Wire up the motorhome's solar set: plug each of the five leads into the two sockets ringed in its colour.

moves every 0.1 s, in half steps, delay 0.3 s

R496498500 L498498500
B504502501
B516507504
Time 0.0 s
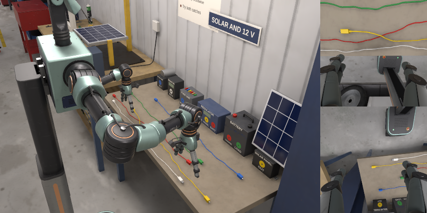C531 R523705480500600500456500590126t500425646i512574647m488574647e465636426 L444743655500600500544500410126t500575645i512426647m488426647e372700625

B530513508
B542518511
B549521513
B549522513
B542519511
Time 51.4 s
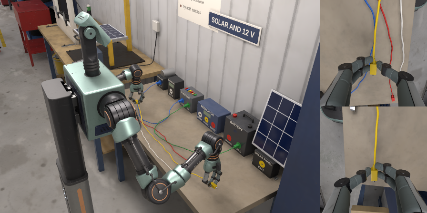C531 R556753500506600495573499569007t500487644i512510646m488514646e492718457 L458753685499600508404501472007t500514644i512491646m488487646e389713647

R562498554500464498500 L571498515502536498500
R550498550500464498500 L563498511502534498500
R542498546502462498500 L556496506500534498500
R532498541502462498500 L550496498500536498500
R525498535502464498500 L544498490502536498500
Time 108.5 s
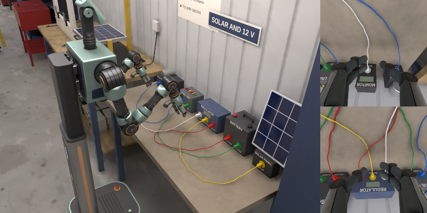C531 R527737621532593518451500587027t500477645i512522646m488522647e451731584 L472737719533593518451500587027t500523645i512478647m488478647e399732676

hold
L498498498
hold
hold
hold
hold
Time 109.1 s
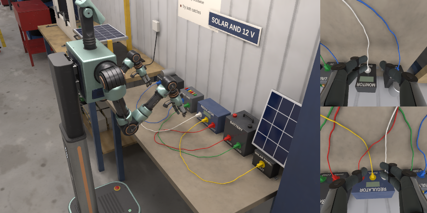C531 R527737621532593518451500587027t500477645i512522646m488522647e450731585 L472737719533593518451500587027t500523645i512478647m488478647e399732676

hold
hold
hold
hold
hold
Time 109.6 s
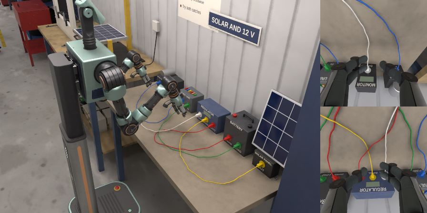C531 R526737621532593518451500587027t500477645i512522646m488522647e450731585 L472737719533593518451500587027t500523645i512478647m488478647e399732676

done
